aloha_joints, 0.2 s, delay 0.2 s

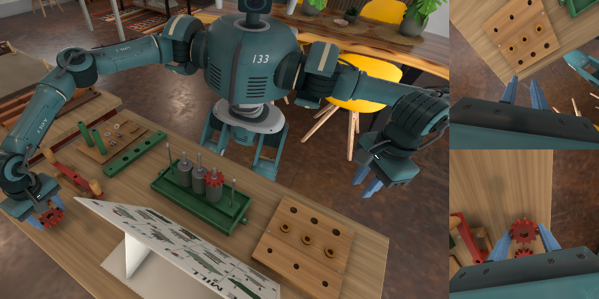R joints 93 34 -116 50 -72 72 -75, 604 -345 847, 1 -1 -100, 100 -4 1, 56. L joints 89 91 -67 125 103 -107 -19, 306 385 1029, 1 0 -100, -82 -58 -1, 27. Torso joints 360. Base. Camera 740 201 1475, -66 -24 -72, -38 92 5
[1.558, 1.587, -1.177, 2.187, 1.795, -1.869, -0.323, 0.24, 1.617, 0.593, -2.033, 0.870, -1.259, 1.264, -1.307, 0.51, 0.360, 0.000, 0.000, 0.000]

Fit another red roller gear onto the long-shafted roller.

[1.558, 1.588, -1.178, 2.187, 1.794, -1.868, -0.324, 0.24, 1.729, 0.661, -2.034, 1.041, -1.280, 1.322, -1.190, 0.42, 0.360, 0.000, 0.000, 0.000]
